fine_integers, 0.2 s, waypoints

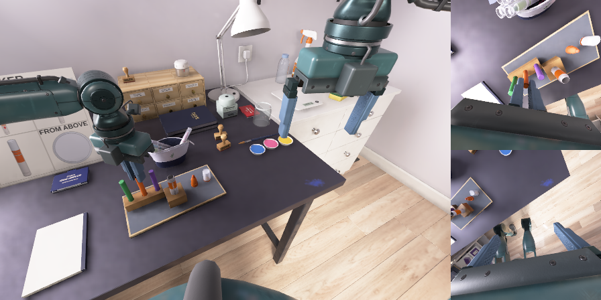R 371 -189 1011, 0 0 -100, 0 -100 0, 110. L 440 178 848, -1 0 -100, -36 -93 0, 11. Base. Camera 113 -7 1195, 75 -7 -65, -9 -100 0
37094,-18906,101056,-31413,0,2,11000,43967,17815,84797,-30879,5781,140,1095,0,0,0

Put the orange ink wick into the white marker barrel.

37095,-18908,101056,-31413,0,2,11000,43967,17815,86097,-30882,5785,142,841,2,0,0
